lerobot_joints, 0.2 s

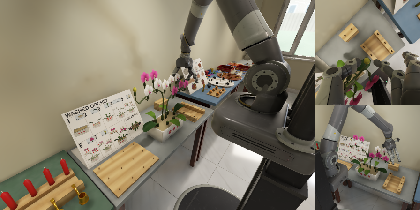R joints -2 33 -36 108 13 41 77, 558 -285 289, 13 -17 -98, -69 -72 3, 34, tips 0 -30 175, 30 103 172, 0 28 178, -30 102 172. Torso joints 839. Base. Camera 24 621 642, 56 -67 -48, -76 -65 3
{"j1.pos": -1.5, "j2.pos": 33.1, "j3.pos": -35.9, "j4.pos": 107.7, "j5.pos": 13.3, "j6.pos": 41.1, "j7.pos": 76.8, "grip.pos": 22, "thumb_x.pos": 0.0, "thumb_y.pos": -29.7, "thumb_z.pos": 175.1, "index_x.pos": 30.3, "index_y.pos": 103.5, "index_z.pos": 171.8, "middle_x.pos": 0.0, "middle_y.pos": 27.6, "middle_z.pos": 177.9, "ring_x.pos": -30.3, "ring_y.pos": 102.4, "ring_z.pos": 172.0, "t1.pos": 838.5, "forward.pos": 0.0, "left.pos": 0.0, "turn_left.pos": 0.0}

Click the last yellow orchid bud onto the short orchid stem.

{"j1.pos": -2.9, "j2.pos": 31.5, "j3.pos": -37.3, "j4.pos": 107.7, "j5.pos": 11.6, "j6.pos": 43.0, "j7.pos": 77.3, "grip.pos": 39, "thumb_x.pos": 0.0, "thumb_y.pos": -42.2, "thumb_z.pos": 175.7, "index_x.pos": 30.3, "index_y.pos": 120.0, "index_z.pos": 160.7, "middle_x.pos": 0.0, "middle_y.pos": 40.6, "middle_z.pos": 178.2, "ring_x.pos": -30.3, "ring_y.pos": 118.7, "ring_z.pos": 161.8, "t1.pos": 838.7, "forward.pos": 0.1, "left.pos": 0.1, "turn_left.pos": 0.0}
